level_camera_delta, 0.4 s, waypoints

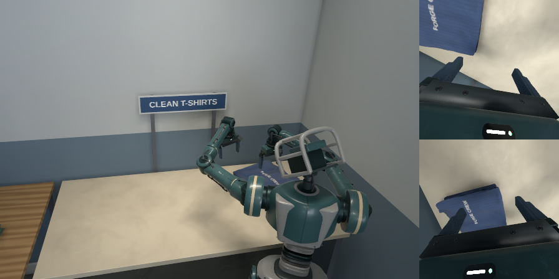R 367 950 1547, -2 100 1, -89 -1 -45, 110. L 150 957 1672, 9 99 7, -86 11 -50, 110. Base. Camera 2045, 2 46 89, 100 -3 0

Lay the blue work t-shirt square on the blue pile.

R506494500499500499500 L499494498498500501500 B500500500
